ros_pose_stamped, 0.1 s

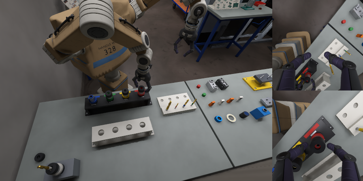R 326 -62 154, 0 0 -100, 100 1 0, 49, tips 0 -33 146, 0 32 147. L 417 210 291, 0 0 -100, 100 -3 0, 33, tips 0 25 146, 0 -25 147. Base. Camera 554 -449 738, -34 49 -81, 81 59 2
right_pose: {position: {x: 0.3258, y: -0.0625, z: 0.1536}, orientation: {x: -0.704, y: -0.711, z: 0.002, w: 0.000}}
right_gripper: {position: 0.0490}
right_thumb: {thumb_x: 0.0000, thumb_y: -0.0332, thumb_z: 0.1462}
right_index: {index_x: 0.0000, index_y: 0.0324, index_z: 0.1467}
left_pose: {position: {x: 0.4173, y: 0.2103, z: 0.2909}, orientation: {x: 0.717, y: 0.697, z: 0.001, w: 0.001}}
left_gripper: {position: 0.0332}
left_thumb: {thumb_x: 0.0000, thumb_y: 0.0251, thumb_z: 0.1455}
left_index: {index_x: 0.0000, index_y: -0.0247, index_z: 0.1466}
base: {forward: 0.0000, left: 0.0000, turn_left: 0.000}

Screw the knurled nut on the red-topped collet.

right_pose: {position: {x: 0.3257, y: -0.0626, z: 0.1534}, orientation: {x: -0.706, y: -0.709, z: 0.002, w: 0.001}}
right_gripper: {position: 0.0402}
right_thumb: {thumb_x: 0.0000, thumb_y: -0.0281, thumb_z: 0.1462}
right_index: {index_x: 0.0000, index_y: 0.0274, index_z: 0.1467}
left_pose: {position: {x: 0.4174, y: 0.2103, z: 0.2908}, orientation: {x: 0.717, y: 0.697, z: 0.001, w: 0.001}}
left_gripper: {position: 0.0336}
left_thumb: {thumb_x: 0.0000, thumb_y: 0.0258, thumb_z: 0.1458}
left_index: {index_x: 0.0000, index_y: -0.0256, index_z: 0.1465}
base: {forward: 0.0000, left: -0.0001, turn_left: 0.000}
